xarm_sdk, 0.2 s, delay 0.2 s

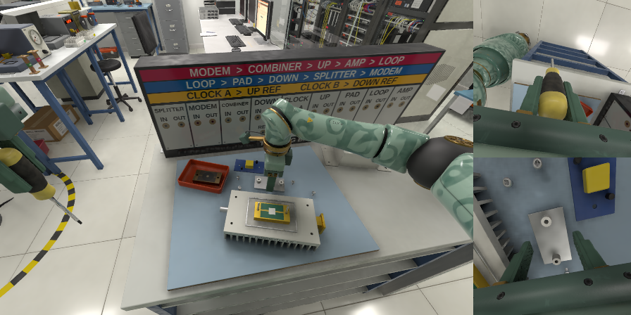R 518 -156 42, -1 0 -100, 97 -26 -1, 61. L 394 291 265, 0 0 -100, 100 4 0, 29. Base. Head -7 44. Camera 161 -10 492, 71 -9 -70, -12 -99 0
right.set_servo_cartesian([518.3, -156.5, 41.6, -179.5, 0.1, 74.9])
right.set_gripper_position(473)
left.set_servo_cartesian([393.7, 290.6, 264.6, -179.7, 0.1, 92.1])
left.set_gripper_position(222)
base.move(0.0, 0.0, 0.0)
head.move(-7.1, 44.1)

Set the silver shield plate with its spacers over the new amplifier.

right.set_servo_cartesian([518.8, -156.3, 25.3, -179.5, 0.2, 74.9])
left.set_servo_cartesian([393.8, 290.5, 264.8, -179.7, 0.1, 92.1])
left.set_gripper_position(0)
base.move(0.0, -0.2, 0.0)
